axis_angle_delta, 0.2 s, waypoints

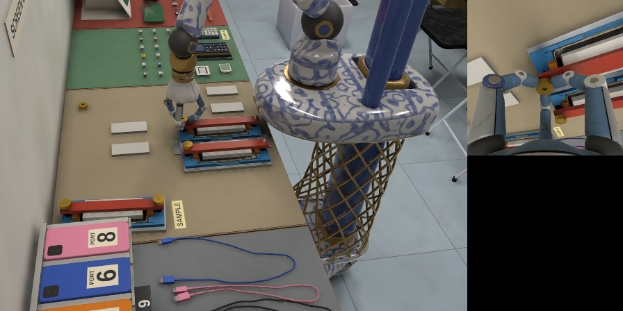R 438 54 47, 0 1 -100, -65 76 0, 20, tips 0 -19 131, 15 9 132, -15 9 131. Base. Camera 559 1142 892, -18 -73 -66, -98 19 7

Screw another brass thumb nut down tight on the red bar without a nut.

position: 0.1 -0.1 0.1; rotation: 0.00 0.00 -1.00 29.1; gripper: 0.5; thumb: 0.0 0.6 -0.3; index: -0.9 -0.5 -0.6; middle: 0.9 -0.6 -0.6
base: 0.0 0.0 0.0
